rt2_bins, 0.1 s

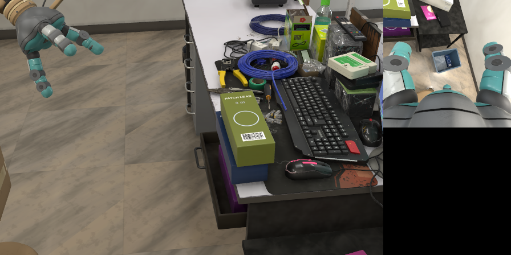R 463 -145 493, 64 -47 -61, -59 -81 1, 133, tips 0 -77 120, 66 38 120, -66 38 120. Camera 615 -986 886, 8 83 -56, 99 -11 -2

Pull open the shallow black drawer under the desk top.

0 136 141 117 120 132 143 36 128 131 127 126 127 128 130 127 128
